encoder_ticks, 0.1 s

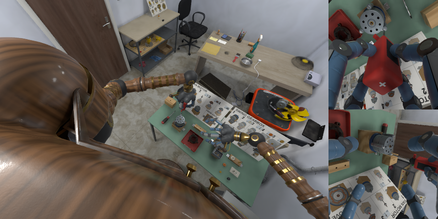R joints 74 55 -122 104 99 -45 -29, 500 -87 295, -2 79 -61, 70 45 56, 116, tips 0 -68 179, 67 0 179, 0 68 179, -67 0 179. L joints 51 50 -95 107 51 -96 -36, 591 153 337, 0 -3 -100, 1 100 -3, 35, tips 0 29 178, 29 0 178, 0 -25 178, -25 0 178. Torso joints 731. Base. Camera 93 33 1138, 41 25 -88, 51 -86 0
2886,2674,664,3226,3172,1541,1721,116,0,-68,179,67,0,179,0,68,179,-67,0,179,2633,2617,963,3266,2628,960,1643,35,0,29,178,29,0,178,0,-25,178,-25,0,178,731,0,0,2048

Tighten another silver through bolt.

2885,2673,665,3224,3173,1540,1720,116,0,-68,179,67,0,179,0,68,179,-67,0,179,2632,2617,964,3265,2629,961,1643,20,0,1,160,-13,0,150,0,14,149,16,0,149,731,0,0,2048
